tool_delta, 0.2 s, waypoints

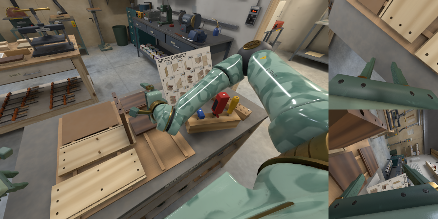R -77 343 406, -45 33 83, -10 -94 32, 110. L -503 477 133, -17 93 33, 78 33 -53, 45. Base. Head -30 45. Camera 1429, 0 71 71, 100 0 0

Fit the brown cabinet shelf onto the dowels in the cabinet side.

R484450503493500497500 L500500500 B500500500 E501500
